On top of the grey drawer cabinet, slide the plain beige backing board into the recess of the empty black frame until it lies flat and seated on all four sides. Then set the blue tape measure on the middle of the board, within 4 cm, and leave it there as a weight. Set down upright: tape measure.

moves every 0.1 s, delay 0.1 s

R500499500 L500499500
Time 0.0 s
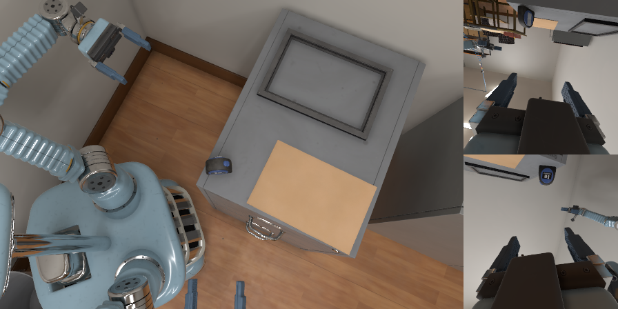C576 R491693229503507600404529500094e409685173 L441693353585507448552496585094e351688315

R501500500500500499500 L503499498501501500500
R503502500500501497496 L508501496503502499494
R505505501499501495500 L518503491506504499500
R508508502498502493496 L529506486509507498490
R511510503498502492500 L540508481512509498500
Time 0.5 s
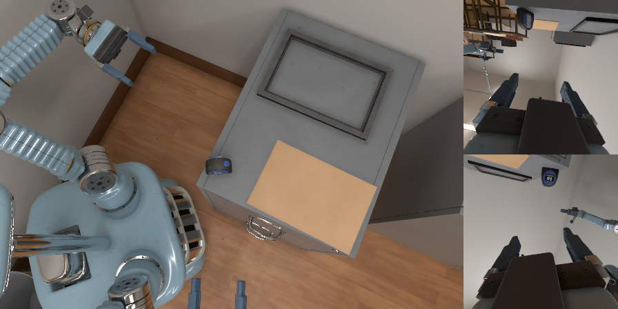C576 R492694230504508600406533501086e410685173 L446694351583509445555491583083e353687316

R513512503498503490496 L548510477515511497494
R514514503498503488500 L551511475517511496500
R516516504497504486495 L552511473518512495495
R517517504497504485500 L551511472517511495500
R518517504497504485496 L551512471517511495494
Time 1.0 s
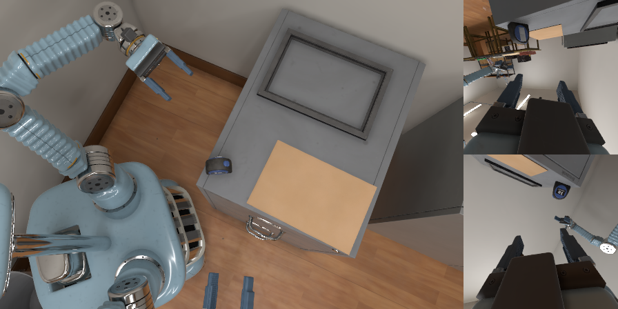C576 R500703232512510599416554505077e414684173 L472700338571522433570465563072e368683327

R518517504497504485500 L549512471518510495500
R517517504497504485495 L549512470518510494495
R517517504497504485500 L548512470518509494500
R517517504497504485495 L549512469518509494495
R517516504497505485500 L548511468518509494500
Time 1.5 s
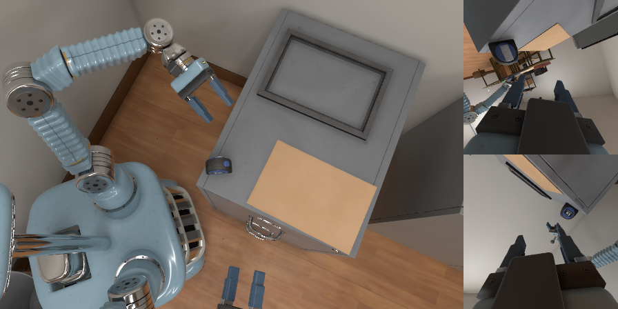C576 R508711234520511597431572506063e419683173 L494706325563535430574445539056e383682332

R517516504497505485496 L547511467518509494495
R517516504497504485500 L546512467519508494500
R517516504496504485496 L546512467519508494497
R516516504496504485500 L546511466519508494500
R516516504497504485500 L546511465519508494500
